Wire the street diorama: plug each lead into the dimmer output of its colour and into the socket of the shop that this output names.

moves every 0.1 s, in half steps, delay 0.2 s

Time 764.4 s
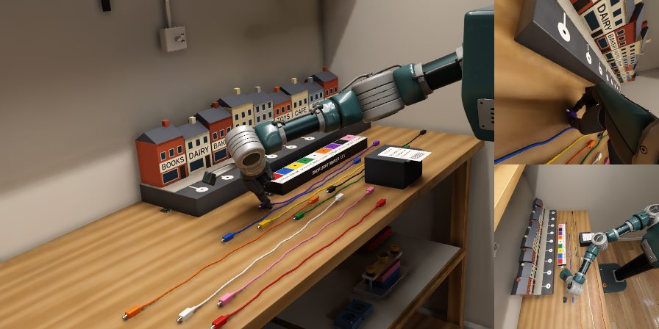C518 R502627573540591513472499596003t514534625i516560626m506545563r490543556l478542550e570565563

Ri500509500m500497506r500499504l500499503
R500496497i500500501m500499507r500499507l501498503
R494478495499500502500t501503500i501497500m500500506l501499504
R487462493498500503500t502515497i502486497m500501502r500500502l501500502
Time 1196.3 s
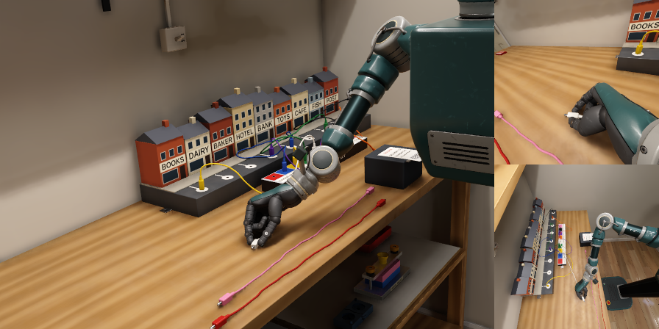C518 R495628524469571436410499544002t515534624i516557626m507544569r490541561l479540555e584538573

Rt501514496i502486495m500500497r500500497l500501498
Rt501514495
Rt501514495i502486495m500500497r499501497l500501498
Rm500500497l500501498
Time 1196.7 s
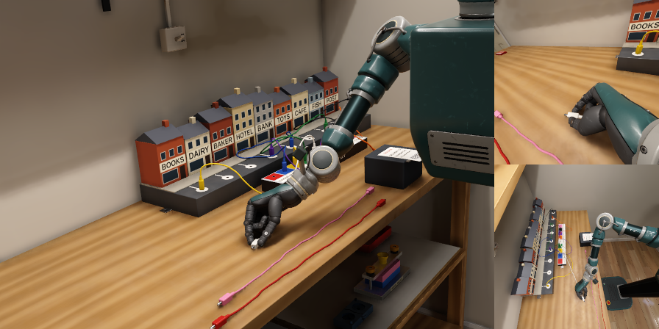C518 R495628524469571436410499544001t515534624i516556625m507544567r490541559l479541554e584538573

Rm500501498
Rm500501498r500501499
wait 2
R501476498503498500500
R500452500509494501500
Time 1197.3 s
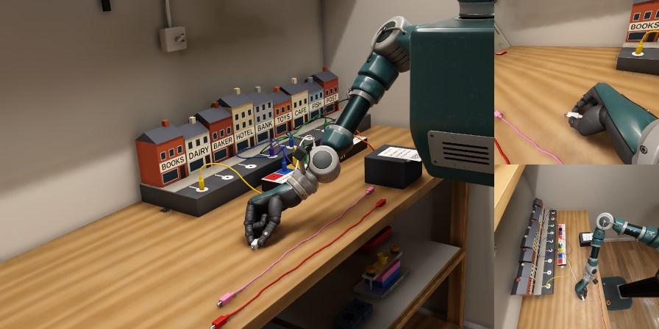C518 R495628524469571436410499544001t515535624i516557626m507545563r490543556l478542551e584538573

R496434505519488504500t502515495i503484494
R497430508527484507500t502514496i503486495r500501499
R495428516530482510500
R495430524532480511500
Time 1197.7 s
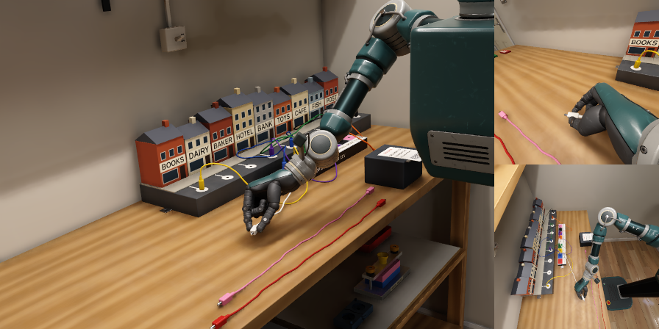C518 R495618525471576441408494538001t515535624i516556626m507545563r490543556l478542551e583529573

R493434534533480509500
R491438540533480509500
R489444546533480509500
R490448552533480509500
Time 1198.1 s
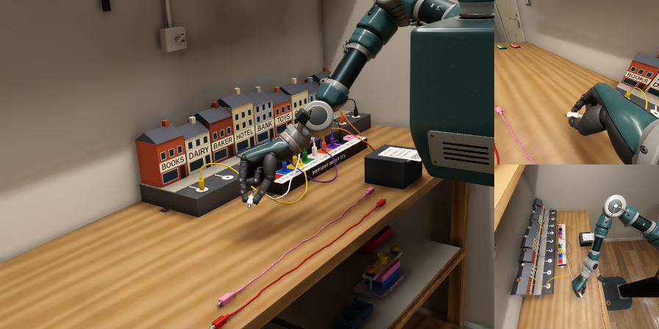C518 R494604532472585456404480522001t515535624i518557626m507545563r490543556l478542551e584513571

R487452555532480511500
R487456559532480511500
R486462564533480509500t502515495i501484494
R486468567533480509500t502514495i501485494
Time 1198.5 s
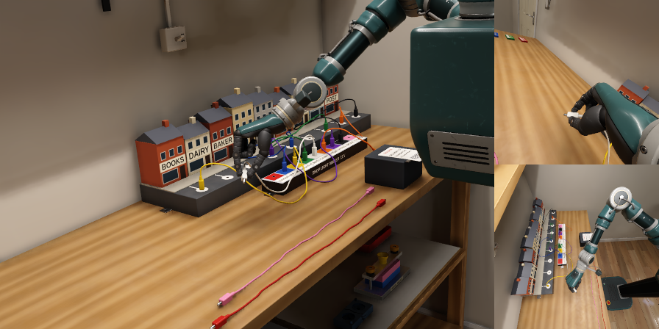C518 R492594544471592473404471502001t515535624i518557626m507545563r490543556l478542551e592508572

R485474568532480511500t503517494i502482493e545578520
R487480569532480511500t503520492i504480491e531566512
R486484567533480512500t503523491i504477489
R486492567533480512500t503525489i505474487
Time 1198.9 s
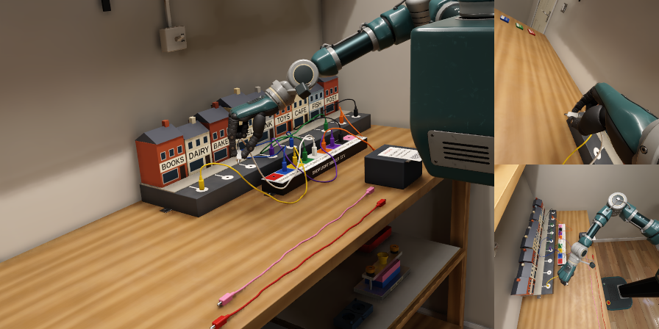C518 R489588560468594490407467482001t516535624i516556626m507545563r490543556l478542551e602521576

R486498567532482511500t504528488i506472486
R486506564532482511500t504529486i505471484
R487512559535480510500t503526489i505474487l500500499
R487520555535480510500t502522491i504478490
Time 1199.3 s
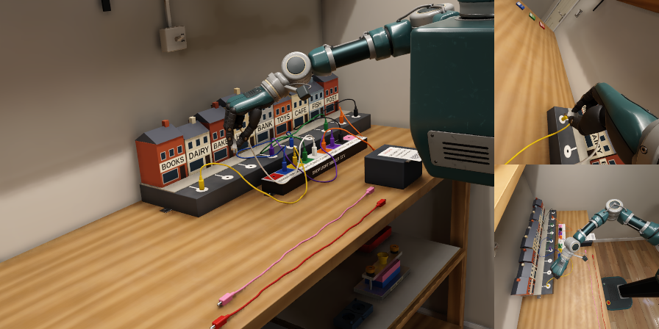C518 R486587575462592507414467462000t516535624i516556625m507545563r490543556l478542551e604532577

R488526551535480510500t502520492i504479491
R490534547535480510500t502522491i504478490
R491542540533480509500t502515495i503484494e483542493
R491550533532482511500t501513496i502486495
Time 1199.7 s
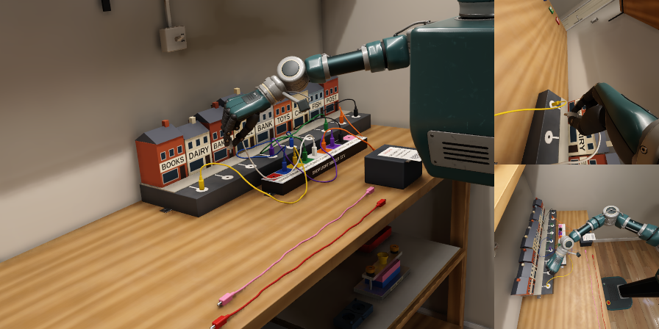C518 R483591588454586523423473443000t516535624i516556626m507545563r490543556l478542550e602541577

R492554524532482511500
R495558516530482510500
R497546510524486508500
R498534506518490506500
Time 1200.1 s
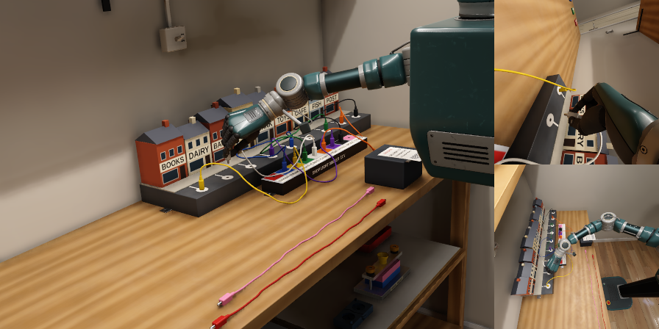C518 R481602595445576534433483428001t516535624i516556626m507545563r490543556l478542550e600550575

R497516500
hold
hold
hold
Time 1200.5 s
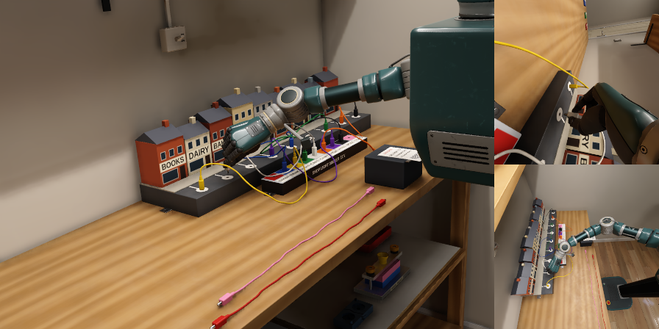C518 R480608597440571538438489422001t516535624i516556626m507545563r490543556l478542550e598557573

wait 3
R498502496504500495500
R498506496507500490500
R496508495507500493500
R498510496506500495500
